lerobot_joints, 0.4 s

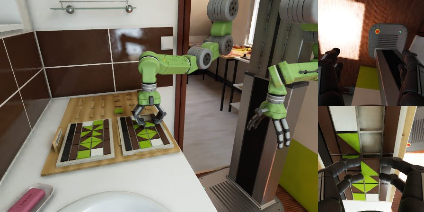R joints -17 -3 65 38 141 119 -14, 539 -49 36, 5 4 -100, -99 17 -5, 34, tips 18 -26 130, 18 24 130, -18 24 130, -18 -25 131. L joints 2 -62 8 148 142 115 -131, 126 200 6, 0 0 -100, 0 -100 0, 126, tips 18 74 147, 18 -74 147, -18 -74 147, -18 74 147. Torso joints 730. Base. Camera 804 660 456, -37 -83 -41, -91 41 -2
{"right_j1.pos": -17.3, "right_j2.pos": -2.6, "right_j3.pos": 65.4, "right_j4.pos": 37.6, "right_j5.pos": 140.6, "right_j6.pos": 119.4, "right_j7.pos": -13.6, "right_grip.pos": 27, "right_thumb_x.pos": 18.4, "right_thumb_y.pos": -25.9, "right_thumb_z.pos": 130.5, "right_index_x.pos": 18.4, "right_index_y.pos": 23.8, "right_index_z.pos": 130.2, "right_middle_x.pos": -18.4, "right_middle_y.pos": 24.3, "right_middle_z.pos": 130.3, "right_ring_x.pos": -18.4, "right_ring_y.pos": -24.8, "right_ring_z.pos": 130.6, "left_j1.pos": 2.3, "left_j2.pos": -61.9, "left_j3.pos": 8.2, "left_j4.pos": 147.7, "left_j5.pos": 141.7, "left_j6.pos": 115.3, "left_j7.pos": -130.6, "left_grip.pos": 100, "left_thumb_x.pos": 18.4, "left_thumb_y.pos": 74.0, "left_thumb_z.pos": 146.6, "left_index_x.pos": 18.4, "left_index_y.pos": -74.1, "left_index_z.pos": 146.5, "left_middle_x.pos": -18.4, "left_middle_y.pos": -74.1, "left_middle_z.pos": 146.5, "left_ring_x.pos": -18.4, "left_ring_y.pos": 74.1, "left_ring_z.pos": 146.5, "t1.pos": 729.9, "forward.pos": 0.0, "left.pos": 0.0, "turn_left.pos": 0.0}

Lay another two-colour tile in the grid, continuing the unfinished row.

{"right_j1.pos": -17.1, "right_j2.pos": -2.8, "right_j3.pos": 65.2, "right_j4.pos": 37.9, "right_j5.pos": 140.9, "right_j6.pos": 119.1, "right_j7.pos": -13.1, "right_grip.pos": 15, "right_thumb_x.pos": 18.4, "right_thumb_y.pos": -21.9, "right_thumb_z.pos": 128.5, "right_index_x.pos": 18.4, "right_index_y.pos": 17.5, "right_index_z.pos": 128.0, "right_middle_x.pos": -18.4, "right_middle_y.pos": 17.5, "right_middle_z.pos": 127.1, "right_ring_x.pos": -18.4, "right_ring_y.pos": -17.2, "right_ring_z.pos": 128.1, "left_j1.pos": 2.3, "left_j2.pos": -61.9, "left_j3.pos": 8.2, "left_j4.pos": 147.6, "left_j5.pos": 141.7, "left_j6.pos": 115.3, "left_j7.pos": -130.6, "left_grip.pos": 100, "left_thumb_x.pos": 18.4, "left_thumb_y.pos": 74.0, "left_thumb_z.pos": 146.6, "left_index_x.pos": 18.4, "left_index_y.pos": -74.1, "left_index_z.pos": 146.5, "left_middle_x.pos": -18.4, "left_middle_y.pos": -74.1, "left_middle_z.pos": 146.5, "left_ring_x.pos": -18.4, "left_ring_y.pos": 74.1, "left_ring_z.pos": 146.5, "t1.pos": 729.9, "forward.pos": 0.1, "left.pos": -0.1, "turn_left.pos": 0.0}
